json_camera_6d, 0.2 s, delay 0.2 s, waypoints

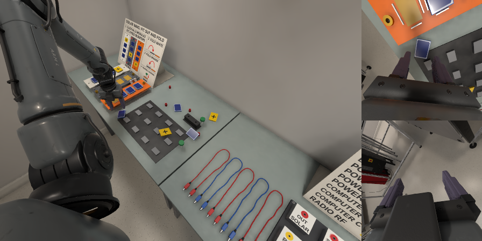R -465 712 91, -68 71 19, -13 -37 92, 94. L -327 -75 836, 0 62 79, 99 -10 7, 51. Base. Head 72 52. Camera 1463, 0 -62 -78
{"right": {"position": [-0.465, 0.712, 0.091], "rotation": [-0.723, -0.598, -0.346, -0.132, -0.373, 0.919], "gripper": 0.094}, "left": {"position": [-0.327, -0.075, 0.836], "rotation": [-0.120, -0.780, 0.615, 0.993, -0.095, 0.072], "gripper": 0.051}, "base": [0.000, 0.000, 0.000], "head": [1.248, 0.902]}

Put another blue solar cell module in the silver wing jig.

{"right": {"position": [-0.465, 0.712, 0.091], "rotation": [-0.723, -0.598, -0.346, -0.132, -0.373, 0.919], "gripper": 0.094}, "left": {"position": [-0.329, -0.063, 0.857], "rotation": [-0.127, -0.779, 0.614, 0.992, -0.101, 0.077], "gripper": 0.051}, "base": [0.000, -0.001, 0.000], "head": [1.238, 0.902]}
